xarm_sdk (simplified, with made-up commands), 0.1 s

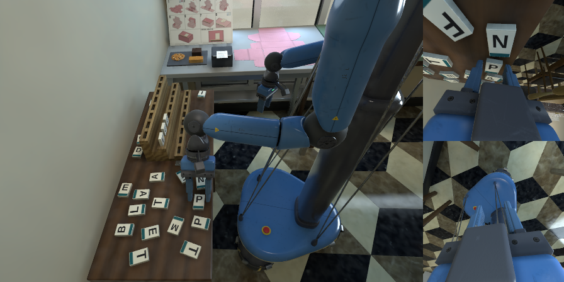R 186 -205 804, 7 1 -100, -48 -87 -4, 44. L 341 336 871, -8 49 -87, -99 -16 0, 44. Base. Camera 193 660 1489, 19 -65 -73, -97 -23 -5
right.set_servo_cartesian([185.9, -204.5, 804.4, -177.6, -3.3, -29.0])
right.set_gripper_position(395)
left.set_servo_cartesian([340.6, 335.8, 870.9, -180.0, 30.0, -80.7])
left.set_gripper_position(395)
base.move(0.0, 0.0, 0.0)

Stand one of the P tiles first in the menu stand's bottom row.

left.set_servo_cartesian([340.9, 335.7, 868.6, -179.9, 29.9, -80.7])
left.set_gripper_position(142)
base.move(-0.1, 0.2, 0.0)
